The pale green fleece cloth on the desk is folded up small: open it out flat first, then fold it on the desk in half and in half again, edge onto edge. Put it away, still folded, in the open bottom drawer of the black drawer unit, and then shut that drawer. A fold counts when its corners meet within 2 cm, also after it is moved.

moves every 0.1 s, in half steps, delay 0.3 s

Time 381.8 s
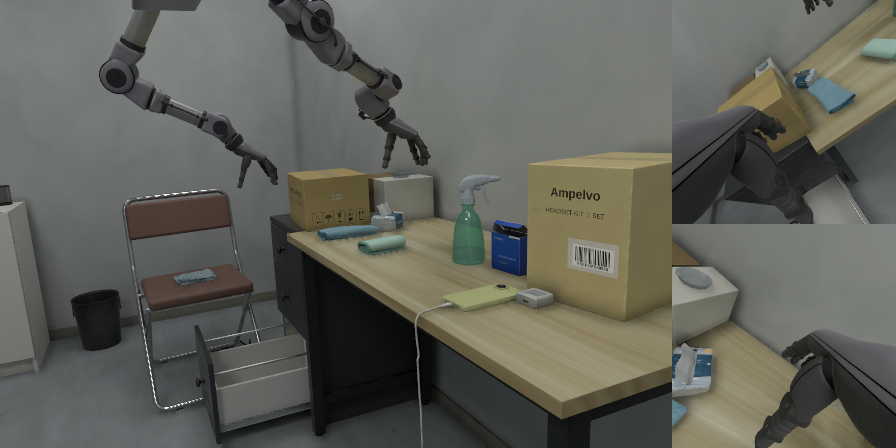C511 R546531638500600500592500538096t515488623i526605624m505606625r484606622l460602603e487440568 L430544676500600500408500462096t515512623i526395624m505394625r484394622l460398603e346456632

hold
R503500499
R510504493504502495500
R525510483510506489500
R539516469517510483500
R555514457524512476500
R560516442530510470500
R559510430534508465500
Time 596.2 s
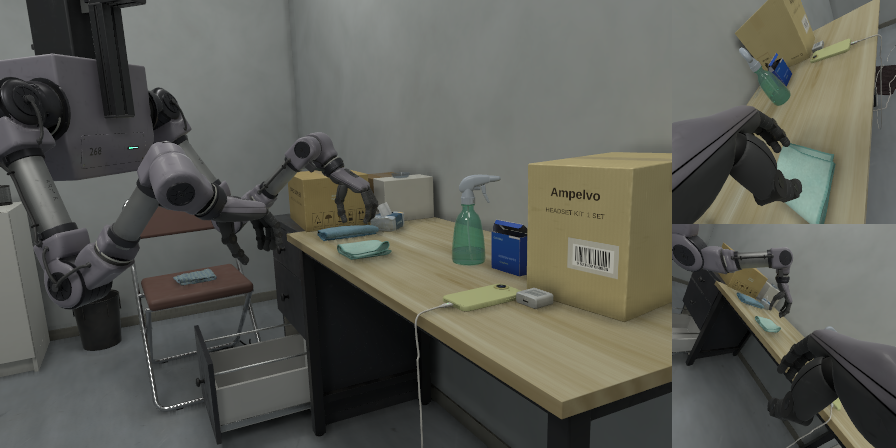C511 R455557494520595524560469574036t515522624i523573626m505572625r487573622l466573610e373565487 L507563594500600500405500531048t515484624i523422625m505422625r486422622l465421609e419560614

L473492525502462501500t500501500i500499500m500499500r500499500
L475494519502470501500t500502500i500498500m500498500r500498500l500498500
L482494514500478500500
L492496507500488500500
L496500503
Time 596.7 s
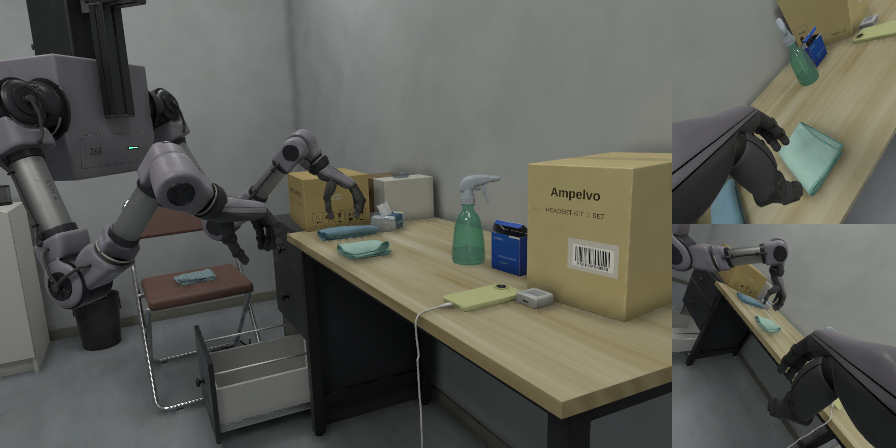C511 R455557494520595524560469574036t515522624i523573626m505572625r487573622l466573610e373565487 L499560601500600500400500496054t515487624i524419625m505419625r486419622l465419609e413563611

hold
hold
L518516491502494501500
L536532479502486501500
L555550466500478500500
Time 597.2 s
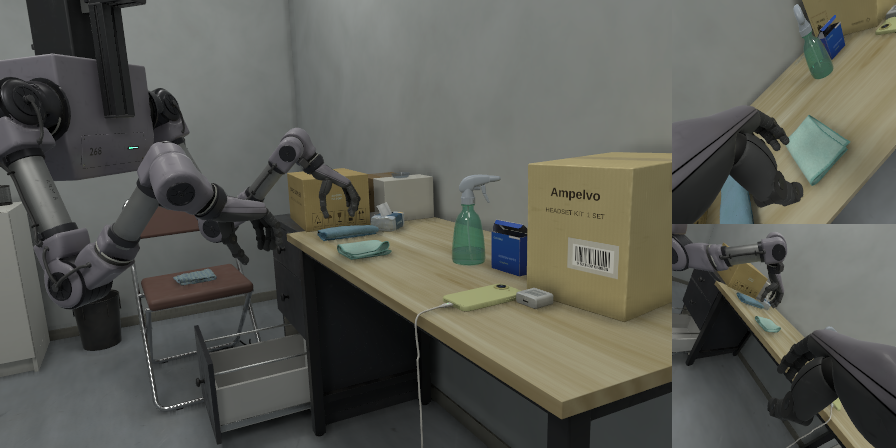C511 R455557494520595524560469574036t515522624i523573626m505572625r487573622l466573610e373565487 L497560603500600500401500485056t514488624i524418625m505418625r486418622l464417609e412564609

L563560463500474500500
L554564470500476500500
L539560478500482500500
L518552489
L506546496
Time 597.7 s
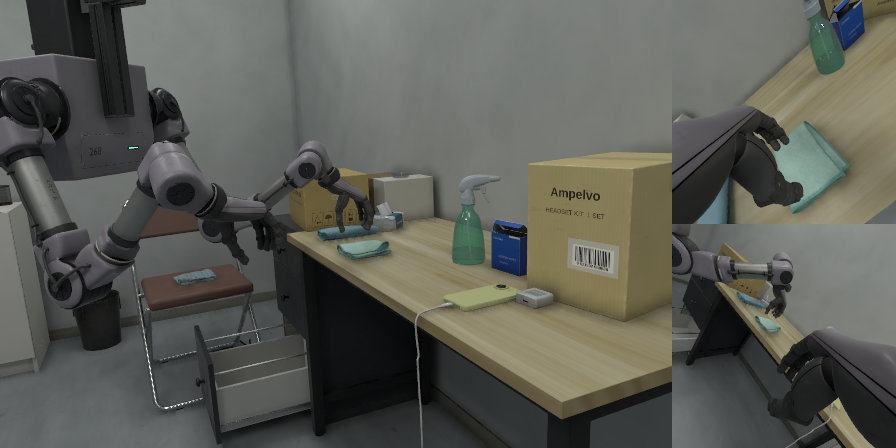C511 R455557494520595524560469574036t515522624i523573626m505572625r487573622l466573610e373565487 L509571596499600500405499469056t514488624i524418625m505418625r486418622l464417609e415562599

L500536500
L500526500
L500514500
Lt501500500
Lt501497500i500502500m500501500r500502500l500501500
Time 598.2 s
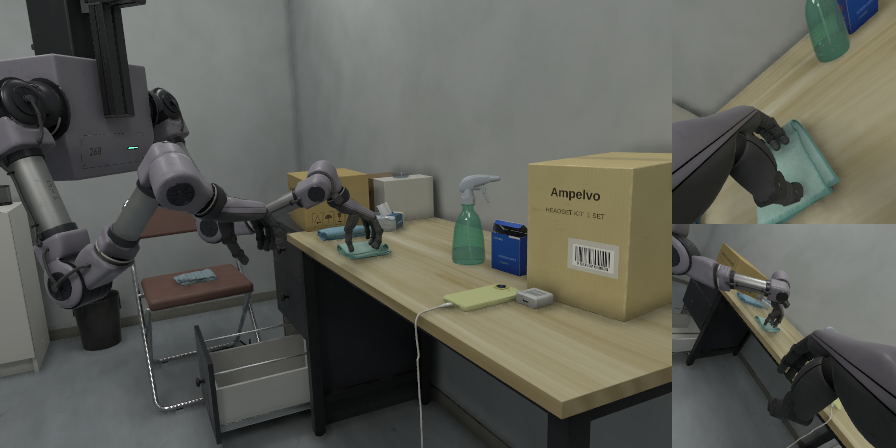C511 R455557494520595524560469574036t515522624i523573626m505572625r487573622l466573610e373565487 L512583594499600500407499464056t514488624i524418625m505418625r486418622l464417609e414562595

Lt501494500i500505500m500505500r500505500l501504500
hold
Li500505500r500505500l501504500
Lt500495500i500505500m500504500r500505500l501504500
L496510500i500505500m500504500r500505500l501504500
Lt500496500i500505500m500504500r500505500l501504500
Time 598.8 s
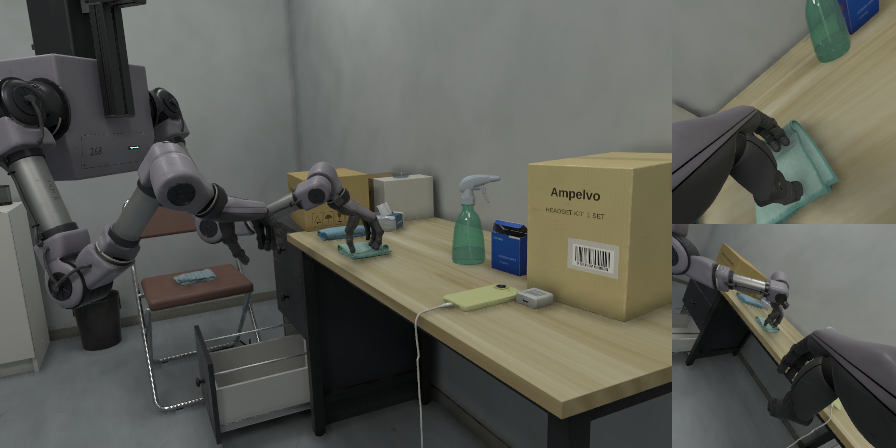C511 R456557494520595524560469574036t515522624i523573626m505572625r487573622l466573610e373565487 L513583594500600500407500464050t515486624i523421625m505422625r486421622l465420609e414562595

Lt500496500i500505500m500504500r500506500l501504500
Lt500496500i500505500m500504501r500505500l501504500
Lt500495500i500505500m500504501r501506500l501504500
Lt500495500i499505500m500504500r501506500l501505500
Lt500495500i499506500m500505500r501506500l501505500
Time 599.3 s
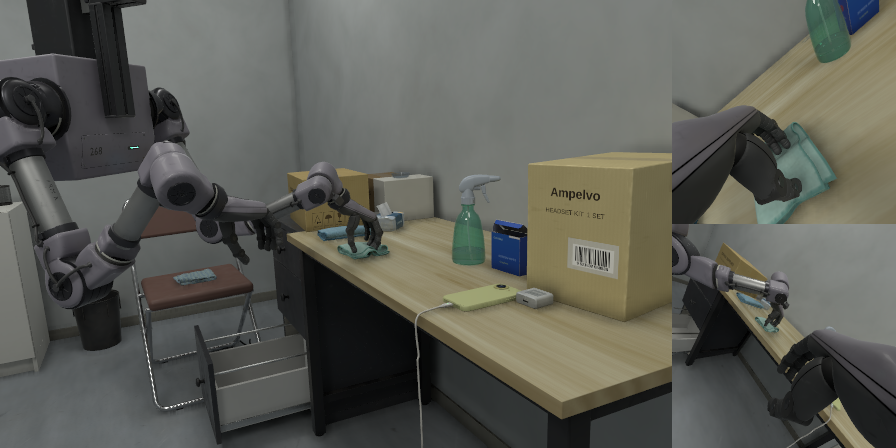C511 R456557494520595524560469574036t515522624i523573626m505572625r487573622l466573610e373565487 L513583594500600500407500464042t515483624i523426625m505426625r487428622l466426609e414562596

Lt500495500i499506500m500505500r501506500l501505500
Lt500495500i499506500m500504500r501506500l501505500
Lt500494500i499507500m500505500r501506499l501505500
Lt501494499i499507499m500505500r501506499l501505500
Lt501493499i499508499r501506499l501506500
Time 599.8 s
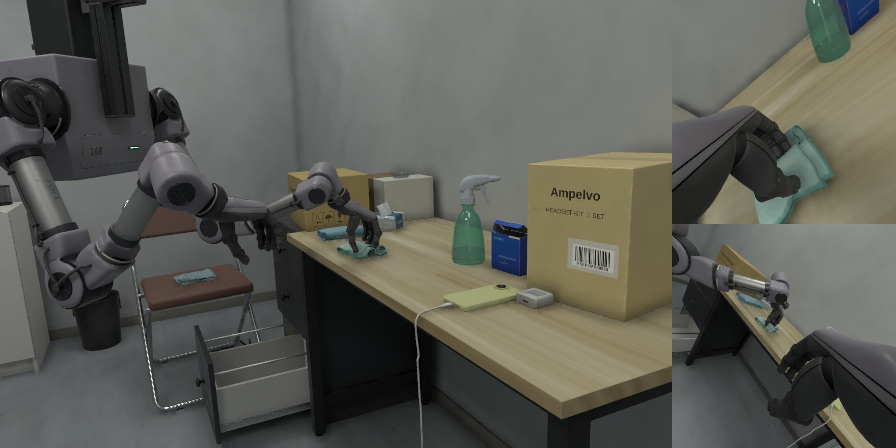C511 R456557494520595524560469574036t515522624i523573626m505572625r487573622l466573610e373565487 L513583594500600500407500464032t515479625i522432626m505432625r488436622l468433610e414562596

Lt501493499i499508499m500504500r500505500l501506500
Lt500494500m500504500r500505500l501506500
Lt500499500m500504500r500505500l501506500
Li500501499m500504500r500506500l501506500
Lm500505500r501506500l501506500
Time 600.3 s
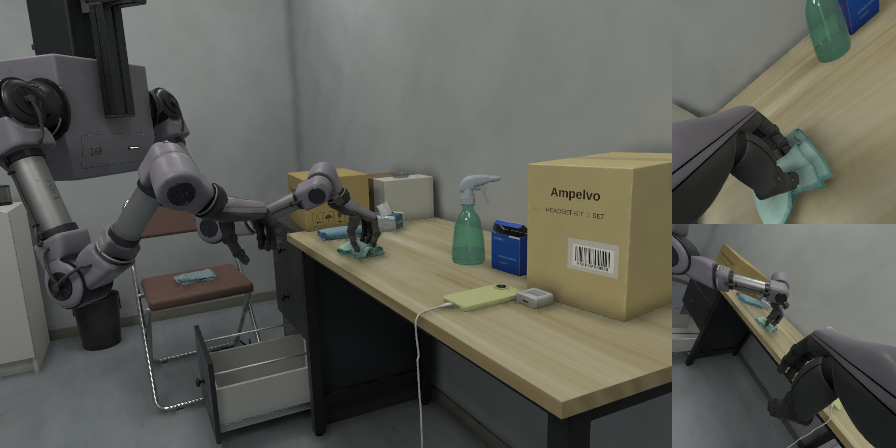C511 R456557494520595524560469574036t515522624i523573626m505572625r487573622l466573610e373565487 L513583594500600500407500464021t515475624i522439626m505438625r488444622l470441610e414562596

Ll501505500
Lm500505500
Lm500505500
Lm500506500
Lt500492499i500502500m500502499r500497499l499496500
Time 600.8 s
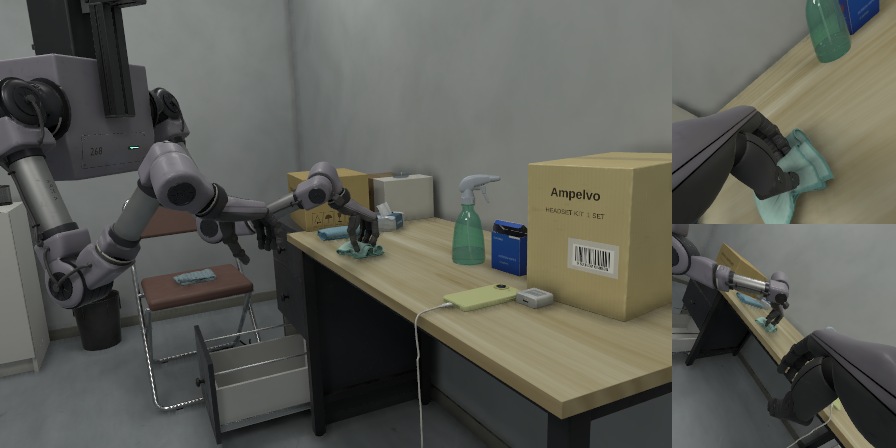C511 R456557494520595524560469574036t515522624i523573626m505572625r487573622l466573610e373565487 L513583594500600500407500464019t515476625i522440625m505443625r489451623l471450610e414562596

Lt501485498i500505499m500503498
Lt501480496i499507498m500504497
Lt501481495i499508497l500499500
Lt501483496m500506498r500501500l500501500
Lt501485496i499507498
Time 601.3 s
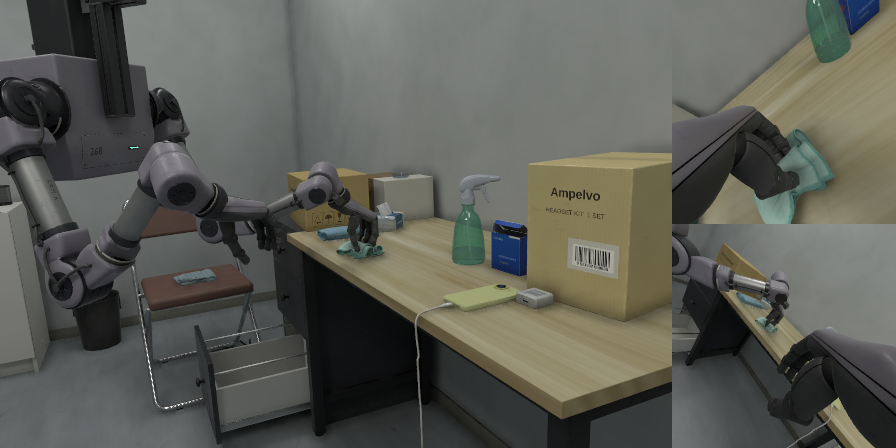C511 R456557494520595524560469574036t515522624i523573626m505572625r487573622l466573610e373565487 L513583594500600500407500464017t515474625i521441625m505445626r489450622l471449610e414562596

hold
Lt501484496i499508498m500507498r500502500
Lt501484495l500501500
hold
Lt501483495i499508497m500508497r500502500l500502500
hold
hold
Lr500502499
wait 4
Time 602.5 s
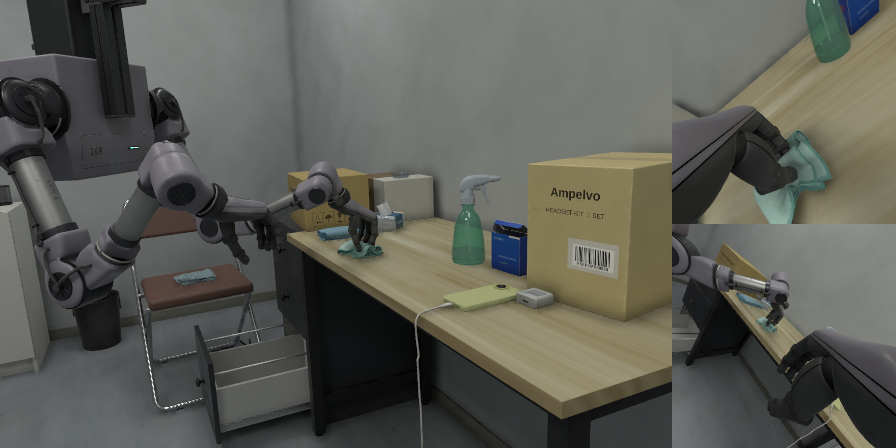C511 R456557494520595524560469574036t515522624i523573626m505572625r487573622l466573610e373565487 L513583594500600500407500464010t515469625i521444625m505445626r489451622l471451610e414562596

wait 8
L494498499
L494482499
L495464497i499508497
L496448498
L500442500
L500442500
L498452499
L498466499
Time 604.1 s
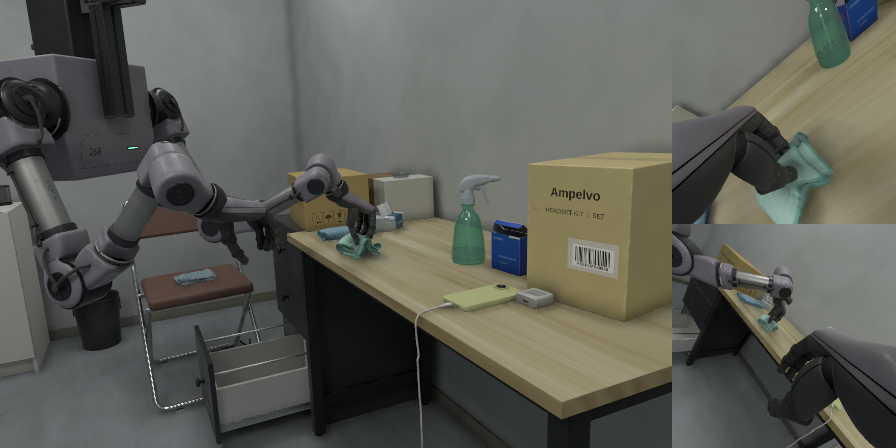C511 R455557494520595524560469574036t515522624i523573626m505572625r487573622l466573610e373565487 L512576594499600500407499464009t515469625i521444625m505446626r489451622l471451610e416561595

L500482500
hold
L500500500
hold
hold
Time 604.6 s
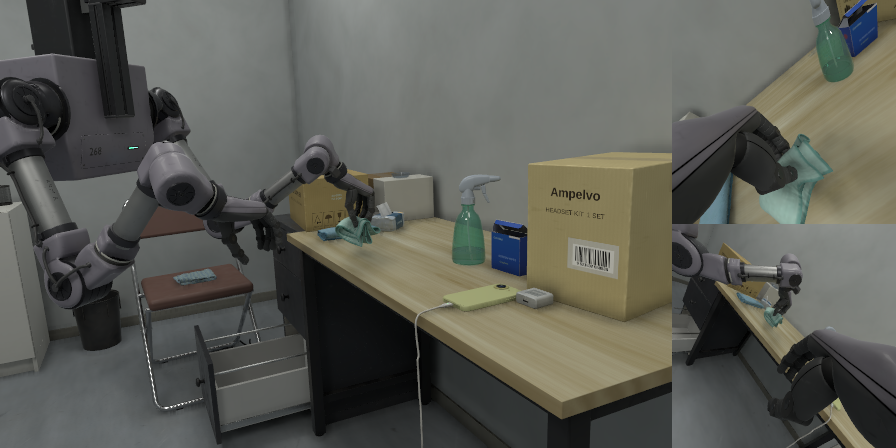C511 R455557494520595524560469574036t515522624i523573626m505572625r487573622l466573610e373565487 L512565594499600500407499464009t515469625i521444625m505446626r489451622l471451610e420558593

L503502504492498498500
L504504506484498497500
L506508511475498497500
L507508512469498496500
L509508513465498495500
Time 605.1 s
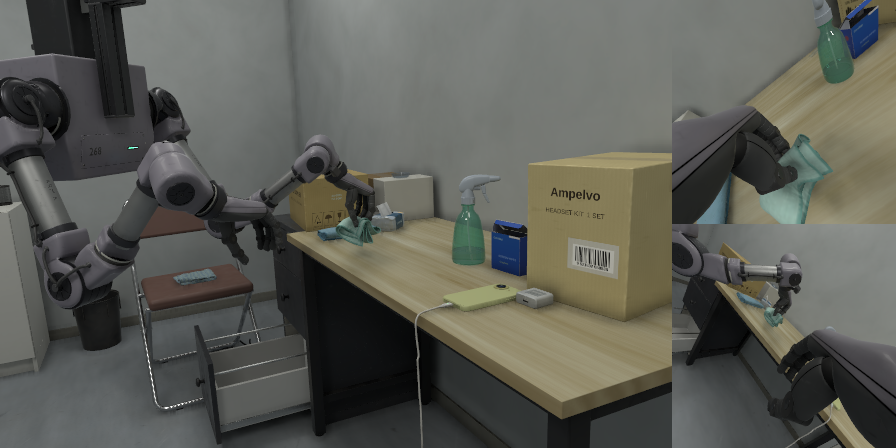C511 R455557494520595524560469574036t515522624i523573626m505572625r487573622l466573610e373565487 L512566594500600496407499463009t515469625i521444625m505446626r489451622l471451610e420558594

L507510512464498496500
L502512510470498497500
L496512505479498497500
L488516497
L484516492
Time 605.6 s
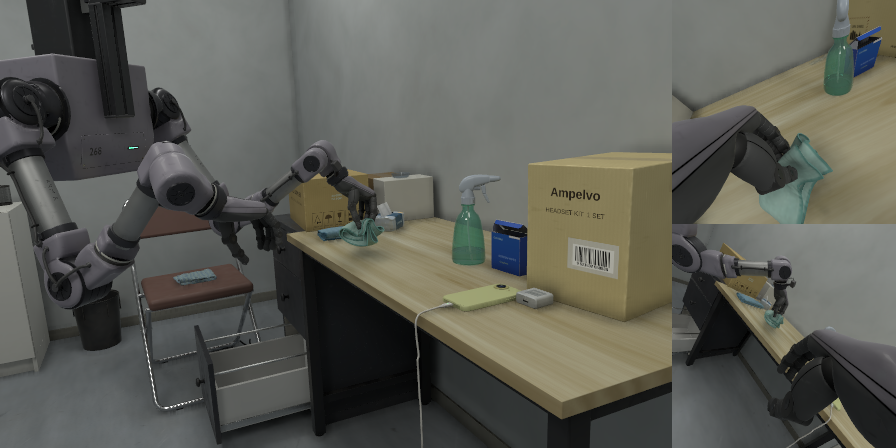C511 R455557494520595524560469574036t515522624i523573626m505572625r487573622l466573610e373565487 L514568596503595468407491463009t515469625i521444625m505446626r489451622l471451610e419560610

L484516492
L485516495
L486516496
L489512495
hold
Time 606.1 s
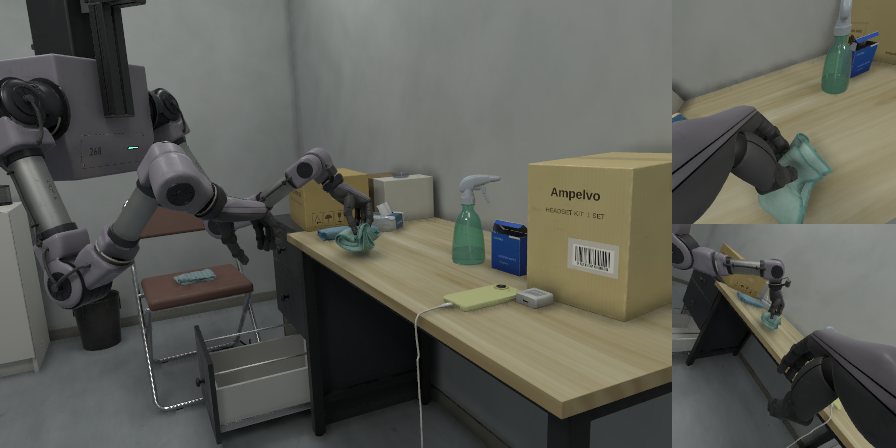C511 R455557494520595524560469574036t515522624i523573626m505572625r487573622l466573610e373565487 L511572595505592462408490463009t515469625i521444625m505446626r489451622l471451610e414562615

L498502499
hold
hold
L492506498499500502500
L486512496
